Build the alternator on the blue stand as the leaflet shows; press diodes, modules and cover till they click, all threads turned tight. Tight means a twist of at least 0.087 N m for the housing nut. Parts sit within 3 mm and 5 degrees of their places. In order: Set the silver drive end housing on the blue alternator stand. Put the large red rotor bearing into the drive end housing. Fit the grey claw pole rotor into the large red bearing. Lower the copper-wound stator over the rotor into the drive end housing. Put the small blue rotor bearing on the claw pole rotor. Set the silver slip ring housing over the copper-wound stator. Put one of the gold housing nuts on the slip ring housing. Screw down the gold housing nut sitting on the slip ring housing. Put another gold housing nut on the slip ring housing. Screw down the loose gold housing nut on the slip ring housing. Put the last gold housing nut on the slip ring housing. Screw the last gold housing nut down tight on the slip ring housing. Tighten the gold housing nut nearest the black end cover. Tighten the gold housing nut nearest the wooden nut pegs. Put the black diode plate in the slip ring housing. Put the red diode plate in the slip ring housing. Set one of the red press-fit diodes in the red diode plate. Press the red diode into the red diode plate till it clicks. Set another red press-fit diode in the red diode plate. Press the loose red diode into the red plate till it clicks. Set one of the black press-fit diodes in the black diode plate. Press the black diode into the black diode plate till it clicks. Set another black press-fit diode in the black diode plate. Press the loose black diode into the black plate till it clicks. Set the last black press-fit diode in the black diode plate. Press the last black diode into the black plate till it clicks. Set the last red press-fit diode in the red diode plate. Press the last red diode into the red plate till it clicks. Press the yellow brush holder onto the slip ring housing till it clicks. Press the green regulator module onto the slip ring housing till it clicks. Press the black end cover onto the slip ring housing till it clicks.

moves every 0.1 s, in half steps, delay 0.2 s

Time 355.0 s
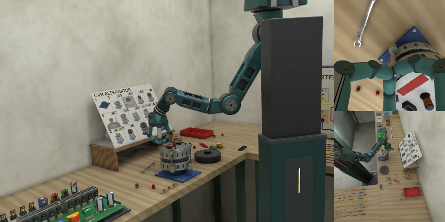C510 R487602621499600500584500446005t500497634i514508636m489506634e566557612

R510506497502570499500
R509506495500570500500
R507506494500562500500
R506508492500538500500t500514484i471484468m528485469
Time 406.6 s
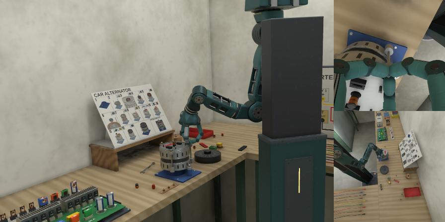C510 R522602615499600499560500420006t500490635i507504637m486508636e594567610

hold
R499502496t500516485i477487475m523487479
R499496496501500498500t500506496i491495493m509495494
R499492498502474499500t500499500i501500500m499500500
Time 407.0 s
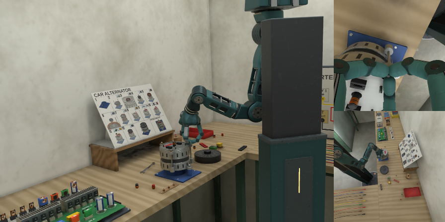C510 R522602615500600499559500420006t500490635i507504637m486508636e594567610

R499490498500444500500t500498500
R500490500500430500500t500497500i502501500m498501500
R501496502501428502500t500497500i502501500m496502501
R499504504501434502500t500495500i508505499m495503500
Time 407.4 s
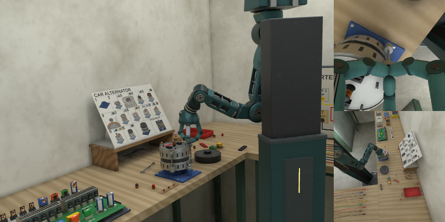C510 R522600614501600499584499445008t500488636i508504637m486508636e597568611

R499508504500446500500i507504499m497501500
R499512502500470500500t500497501m500500499
R500514500500490500500t500498501m503499500
hold
